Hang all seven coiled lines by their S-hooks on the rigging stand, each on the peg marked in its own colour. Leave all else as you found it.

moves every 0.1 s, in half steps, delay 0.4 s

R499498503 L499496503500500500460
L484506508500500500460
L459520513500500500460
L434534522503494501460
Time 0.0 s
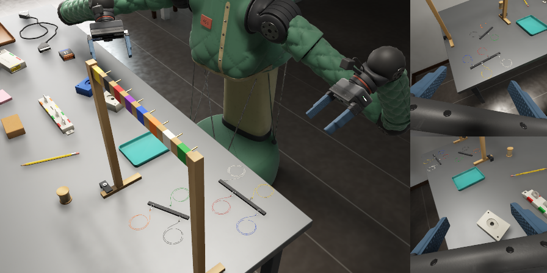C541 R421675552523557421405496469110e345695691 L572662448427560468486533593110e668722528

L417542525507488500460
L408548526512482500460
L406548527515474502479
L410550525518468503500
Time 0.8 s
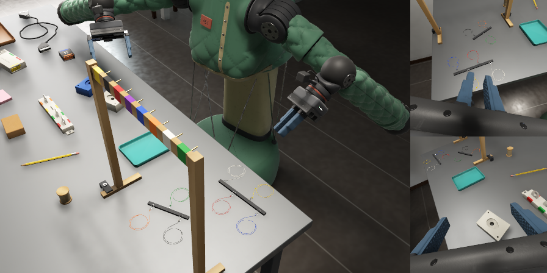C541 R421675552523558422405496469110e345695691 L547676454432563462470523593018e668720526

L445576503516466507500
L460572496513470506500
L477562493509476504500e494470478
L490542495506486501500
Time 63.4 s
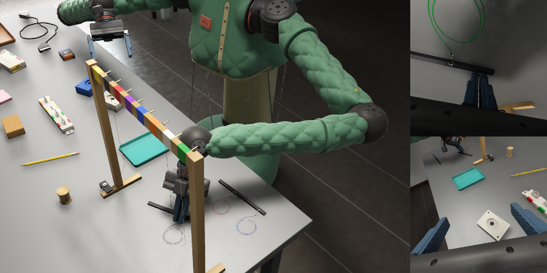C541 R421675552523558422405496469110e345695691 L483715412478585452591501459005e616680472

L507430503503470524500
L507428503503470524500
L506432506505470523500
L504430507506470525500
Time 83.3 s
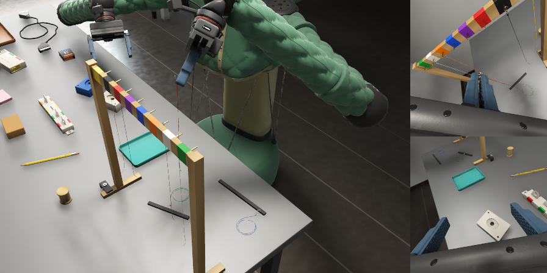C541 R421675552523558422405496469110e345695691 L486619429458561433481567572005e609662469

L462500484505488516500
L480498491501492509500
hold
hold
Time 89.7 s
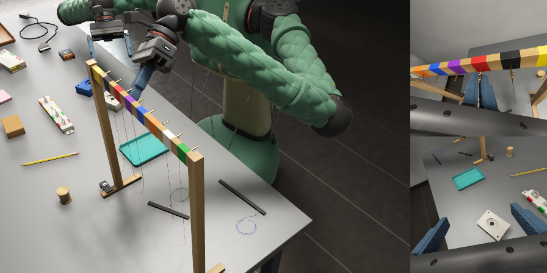C541 R421675552523558422405496469110e345695691 L463621420458556429451552570005e586666464

hold
hold
L501496502501500502513
hold
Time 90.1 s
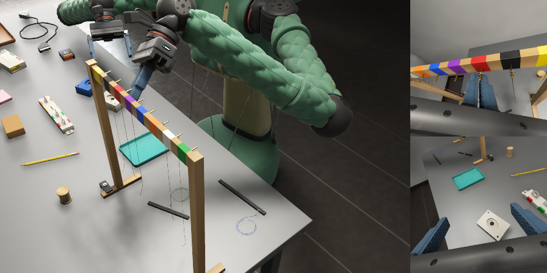C541 R421675552523558422405496469110e345695691 L463621420458556429451552570005e586666464

hold
hold
L503496505
L520496518
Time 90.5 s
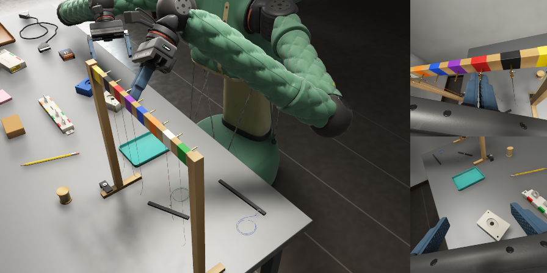C541 R421675552523558422405496469110e345695691 L463621420458556429451552570005e586666464

L543498535504496502500
L550528540507492507500
L543568532512486512500
L529598520514484515500
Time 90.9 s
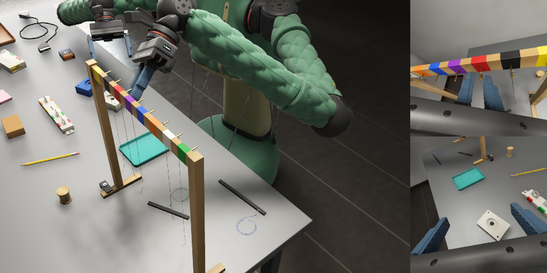C541 R421675552523558422405496469110e345695691 L463621420458556429451552570018e586666464

L517608513514482515500
L512612509516482514500
L512610509513482513500
L512610512513484513500
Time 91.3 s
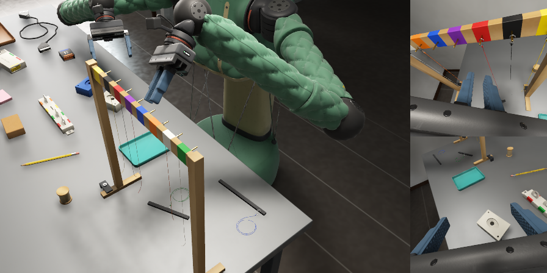C541 R421675552523557421405496469110e345695691 L472631427459558429443544569018e596671466

L513610510513482513500
L512612509514482515500
L510610508513482513500e525546518
L508610505513482513500e525544518
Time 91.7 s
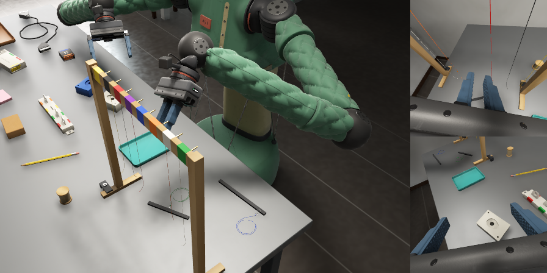C541 R421675552523558422405496469110e345695691 L475655429462560430430531564018e604682469

L506610501513482513500
L502610496511482514500
L501606490510482513500
L497588488509486511500
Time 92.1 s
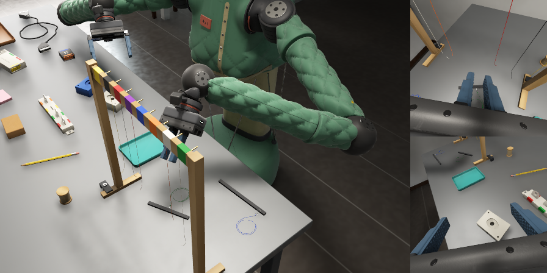C541 R421675552523558422405496469110e345695691 L477679430465563431419517557018e612692473

L495572489507488507500
L498540492503494505500
L500512500501498502500
hold
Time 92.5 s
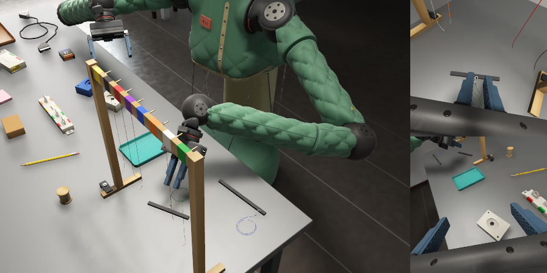C541 R421675552523558422405496469110e345695691 L478703428467566432412504546018e615702477

hold
hold
hold
hold
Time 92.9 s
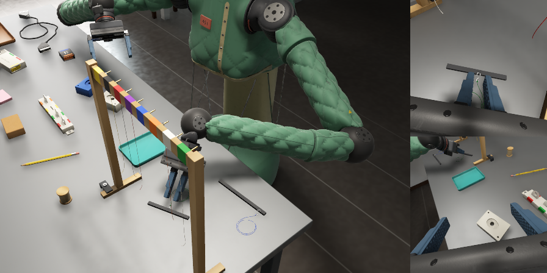C541 R421675552523558422405496469110e345695690 L477711427468566432410500543018e616707479

L498496501
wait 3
L496508493500500500497
L492518484
L494522487500500500497
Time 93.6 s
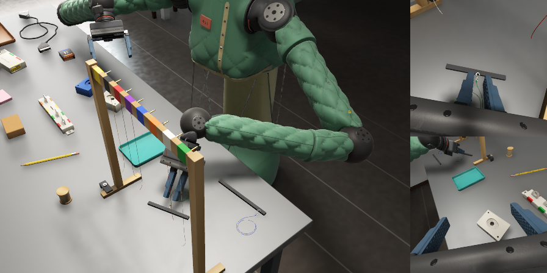C541 R421675552523558422405496469110e345695690 L477711427468566432410500543018e615707479

L497516495
L498508501
hold
hold
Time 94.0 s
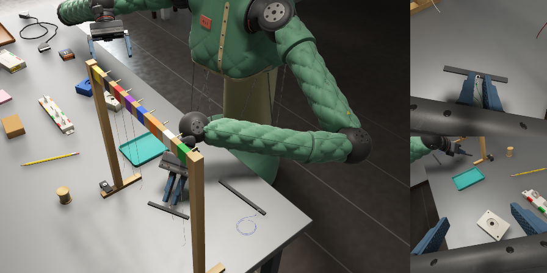C541 R421675552523558422405496469110e345695691 L476714424468566432410500543012e614708479

hold
L501500502500500500497
hold
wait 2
L501500502502500499497
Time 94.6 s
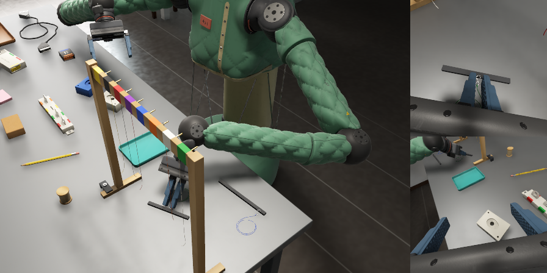C541 R421675552523558422405496469110e345695690 L475715424468566432410500543012e614709479

hold
L501482502500500500500
L504452502497502502500e499486494
L507420500494506506500e506470491
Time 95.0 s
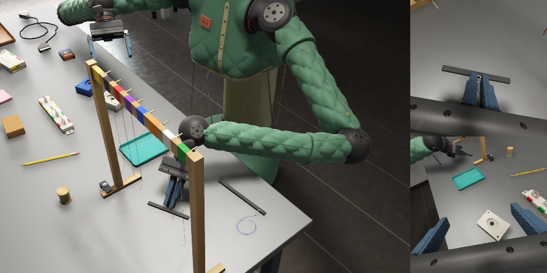C541 R421675552523558422405496469110e345695691 L475715424468566432410500543005e614709479

L509396499491510508507
L509384499489512509500
L509380499489512509500
L510380501489512509500
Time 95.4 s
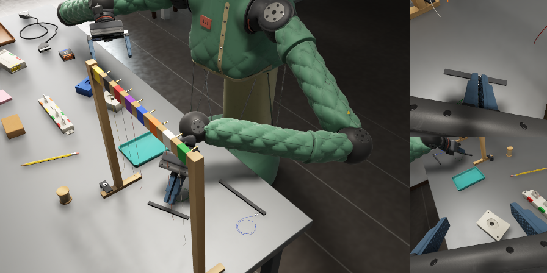C541 R421675552523558422405496469110e345695690 L476711424467566432410500543005e614707479

L510378501488512512500
L507382500488512512500e506470494
L509380499487512510500e502464492
L511378498487512510500
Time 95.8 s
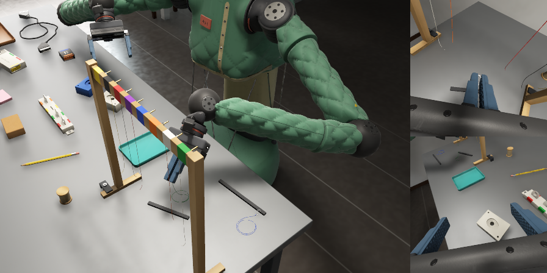C541 R421675552523558422405496469110e345695691 L478685423457557430414498551005e618699477

L511378498487512510500
L511382495487512510500
L514384489487512510500
L522386479487510510500
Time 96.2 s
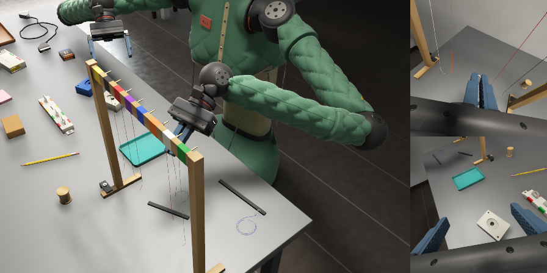C541 R421675552523558422405496469110e345695691 L480661423447548430419496559005e620691476

L529388471486510511500e501476497
L537400456486510511500e510476501
L546422441487510510500
L556446426487510510500
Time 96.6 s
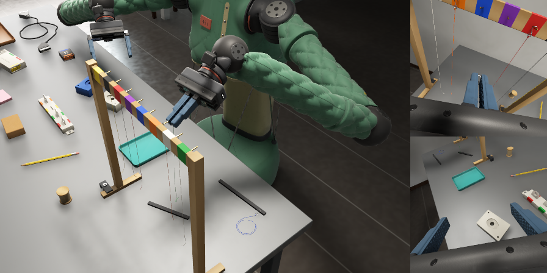C541 R421675552523558422405496469110e345695690 L483636421438538431425496566005e621685475

L559468417487510510500
L559490412487510510500
L556498412487510510500
L535498420487508510500
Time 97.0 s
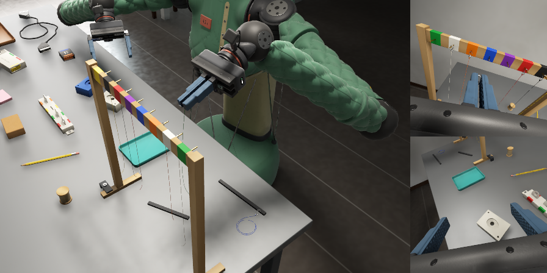C541 R421675552523558422405496469110e345695691 L491617410430527433430497572005e624679475

L504500434491506508500
L484502458493502504500
hold
L498494501
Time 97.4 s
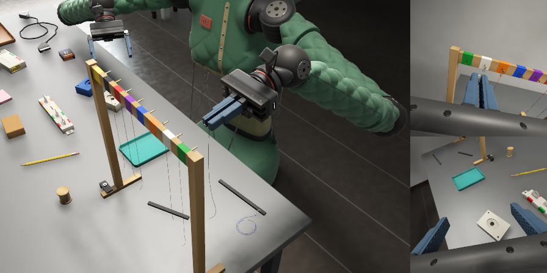C541 R421675552523558422405496469110e345695691 L503616390424516437436499577005e632680479

hold
L500496504
L499498503
hold
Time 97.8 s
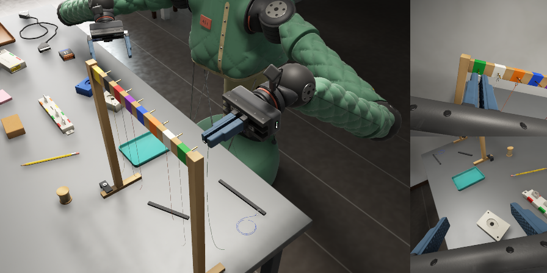C541 R421675552523558422405496469110e345695691 L502616382422511438438500578005e628682478

L498498504
hold
hold
hold
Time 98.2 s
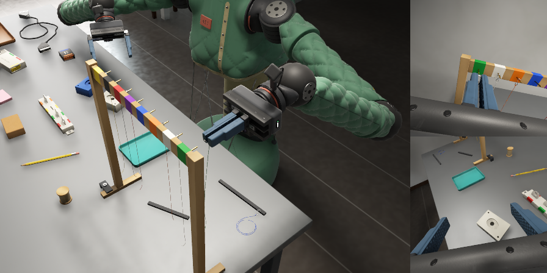C541 R421675552523558422405496469110e345695691 L502616382422511438438500578005e628682478

hold
hold
hold
hold
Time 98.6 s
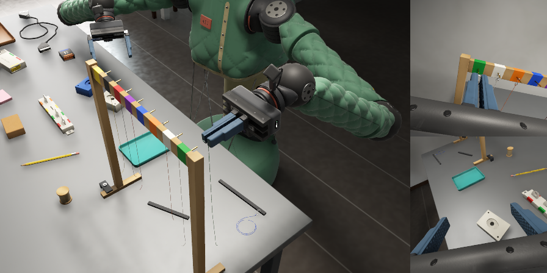C541 R421675552523558422405496469110e345695691 L502616382422511438438500578005e628682478

hold
hold
hold
hold
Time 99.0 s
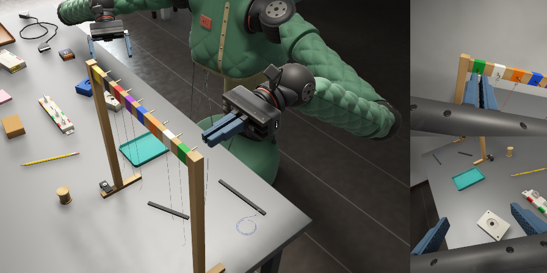C541 R421675552523558422405496469110e345695691 L502617382422511438438500578005e628682478

hold
hold
hold
hold
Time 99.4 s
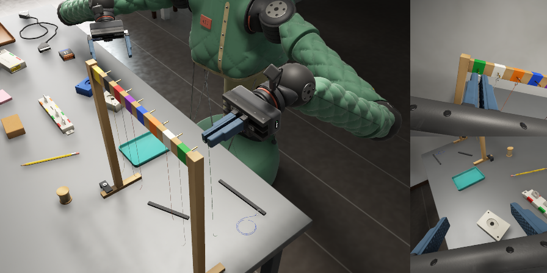C541 R421675552523558422405496469110e345695691 L502616382422511438438500578005e628682478

hold
hold
hold
hold
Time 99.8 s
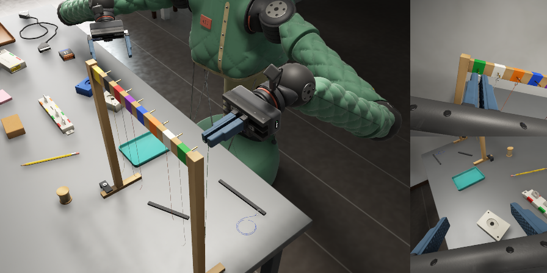C541 R421675552523558422405496469110e345695691 L502616382422511438438500578005e628682478

hold
hold
hold
hold
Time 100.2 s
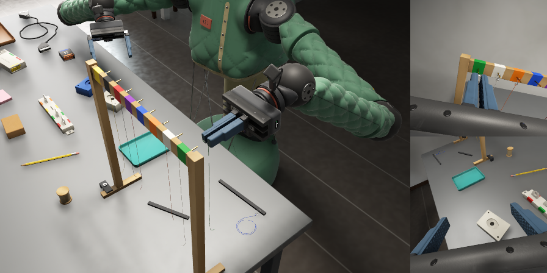C541 R421675552523558422405496469110e345695691 L502616382422511438438500578005e628682478

hold
hold
hold
hold
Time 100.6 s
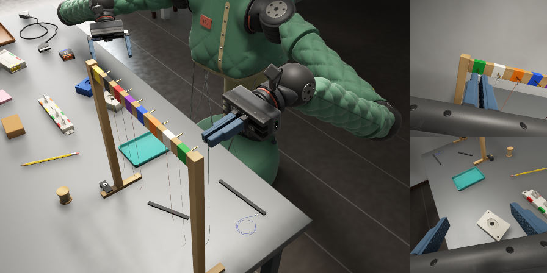C541 R421675552523558422405496469110e345695691 L502616382422511438438500578005e628682478

hold
hold
hold
hold
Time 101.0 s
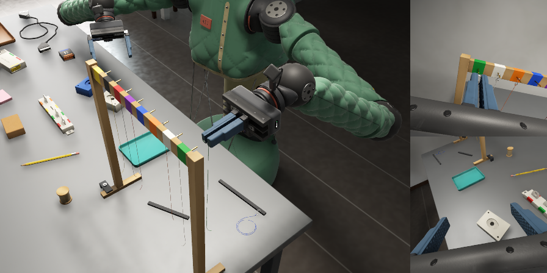C541 R421675552523558422405496469110e345695691 L502616382422511438438500578005e628682478

hold
hold
hold
hold
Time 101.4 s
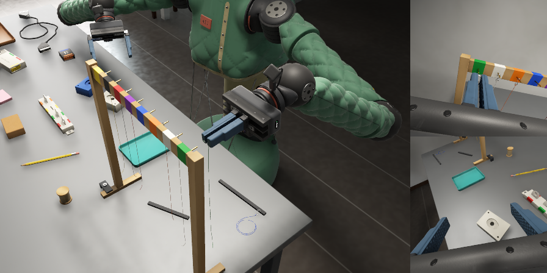C541 R421675552523558422405496469110e345695691 L502616382422511438438500578005e628682478

L493496497
L485498491
L480500486
L481498488
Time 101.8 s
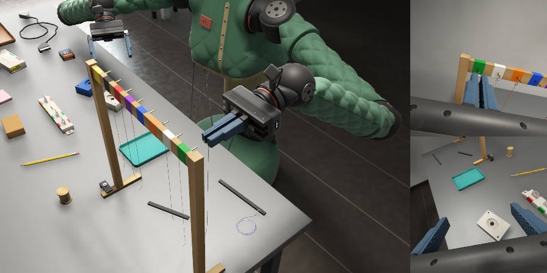C541 R421675552523558422405496469110e345695691 L502616382422511438438500578005e628682478

L483498492
L487498494
L493498497
hold
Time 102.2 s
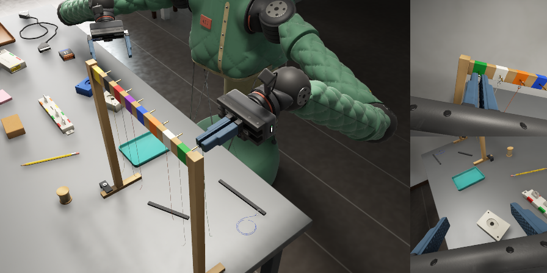C541 R421675552523558422405496469110e345695691 L499617380422511438438500578005e624683476

hold
hold
hold
hold
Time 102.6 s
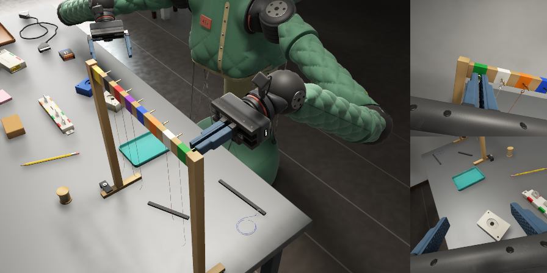C541 R421675552523558422405496469110e345695691 L496618378422511438438500578005e621684475

L500494504
hold
hold
hold
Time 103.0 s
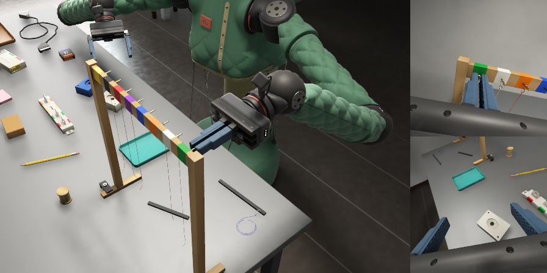C541 R421675552523558422405496469110e345695691 L496618378422511438438500578005e621684475

hold
hold
hold
hold
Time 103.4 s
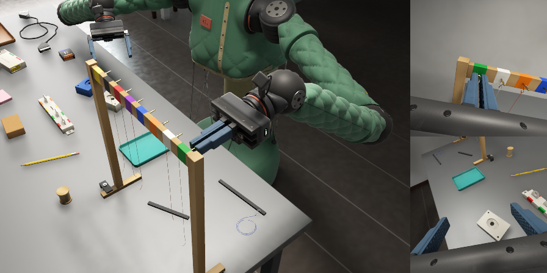C541 R421675552523558422405496469110e345695691 L496617378422511438438500578005e621684475

hold
hold
hold
hold
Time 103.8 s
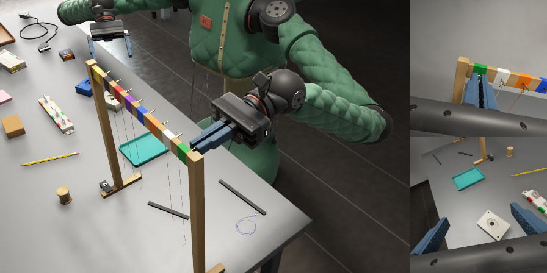C541 R421675552523558422405496469110e345695691 L496617378422511438438500578005e621684475

hold
hold
hold
hold
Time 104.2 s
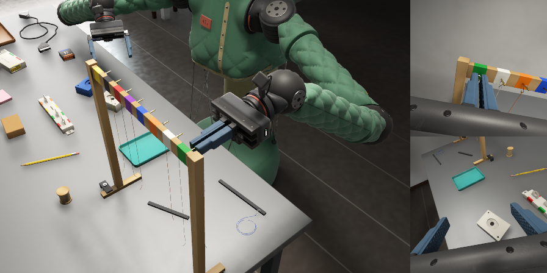C541 R421675552523558422405496469110e345695691 L496617378422511438438500578005e621684475

hold
hold
hold
hold
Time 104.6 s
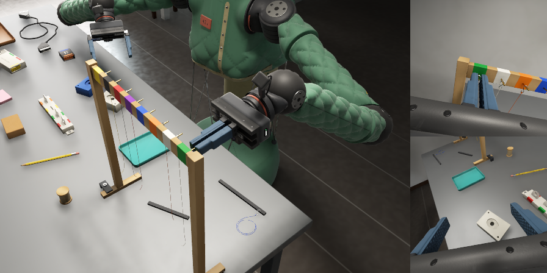C541 R421675552523558422405496469110e345695691 L496617378422511438438500578005e621684475

hold
hold
hold
hold
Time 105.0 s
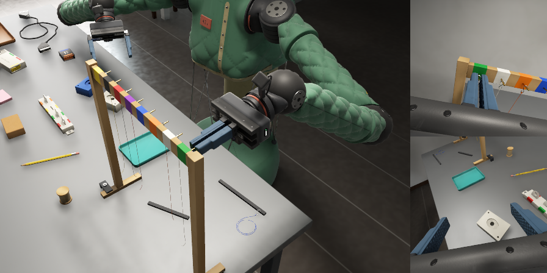C541 R421675552523558422405496469110e345695691 L496617378422511438438500578005e621684475

hold
L500494504500500500513
hold
hold
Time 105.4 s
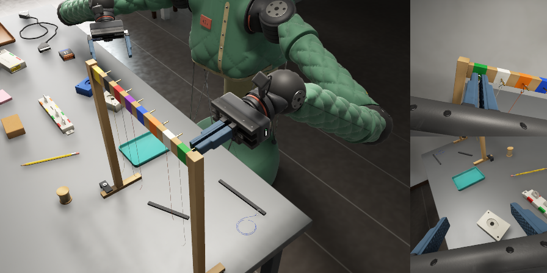C541 R421675552523558422405496469110e345695691 L496617378422511438438500578005e621684475

hold
hold
L513496513498500497500
L533494527494502490500
L545496536487502482500
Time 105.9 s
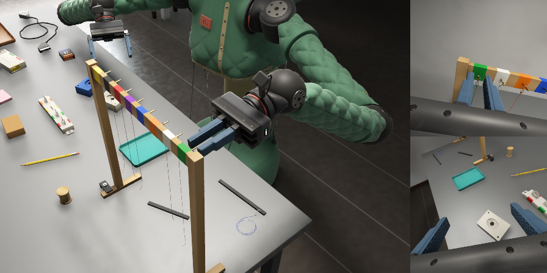C541 R421675552523558422405496469110e345695691 L497617378422511438438500578018e621683475

L544502537483504475500
L535514530479506470500
L527524525478506469500
L524532523477506467500
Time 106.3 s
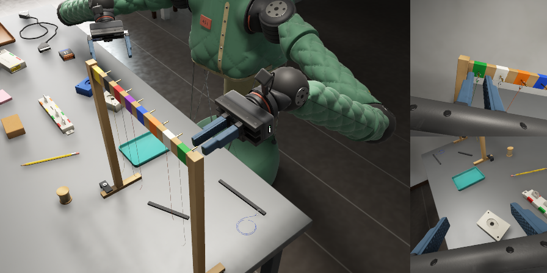C541 R421675552523558422405496469110e345695691 L500617380422513438438504578018e625682476

L521534522480508468500
L523536521480510468500
L520534521478510469500
L520534521478510469500
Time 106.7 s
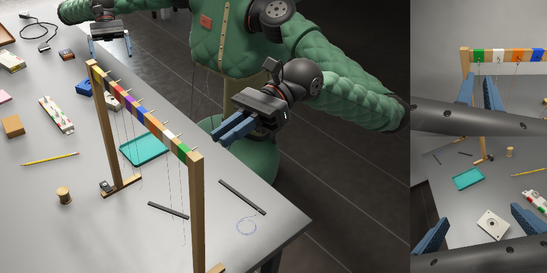C541 R421675552523558422405496469110e345695691 L508621386424519438444527578018e636678481

L520536521480510468500
L517534520481512469500
L517534520481512469500
L518536522481512469500
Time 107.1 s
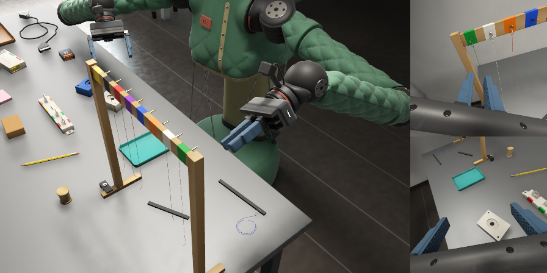C541 R421675552523558422405496469110e345695691 L512629390425527439458551575018e644675486

L520536521478514469500
L520534521479514470500
L518534522481514469500
L516534523483516468500
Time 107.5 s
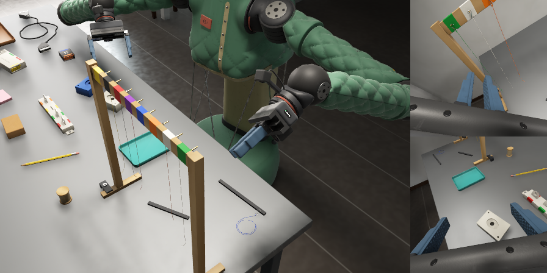C541 R421675552523558422405496469110e345695691 L516637394428535441478569569018e650672490

L517536520484516470500
L517534520482516471500
L517534520481518469500
L517534520481518469500
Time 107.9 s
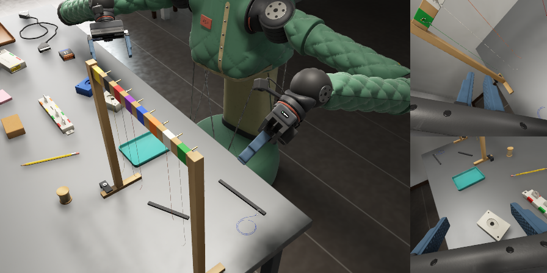C541 R421675552523558422405496469110e345695691 L520645398431543442501581558018e656669494

L515536521484520470500
L516534523485520472500
L518534522483520473500
L517534520483520473500
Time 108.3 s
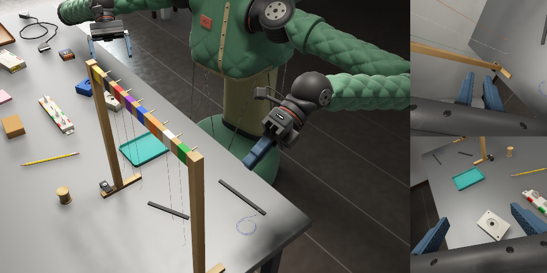C541 R421675552523558422405496469110e345695691 L524654402434550444526585545018e660666498

L515534521485520472500
L514536522485522472500
L514536522485522472500
L515532521486522473500
